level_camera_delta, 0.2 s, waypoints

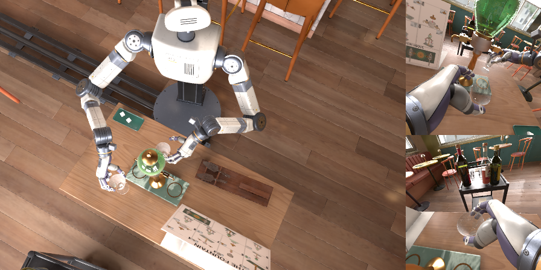R -305 1539 367, 57 71 -42, -60 0 -80, 54, tips 16 11 124, 24 81 125, 6 79 125, -10 42 56, -22 41 51. L -83 1522 523, -81 58 13, 16 0 99, 82, tips 15 1 124, 24 -97 125, 6 -96 125, -10 -40 66, -21 -40 59. Base. Camera 2407, 4 93 36, 100 -5 0

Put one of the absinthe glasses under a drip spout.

R516480535500490500485t502524496i499487498m501488497r500500500l500500500 L500500500500500500493t500497500i500503501m500504500r500500500l500500500
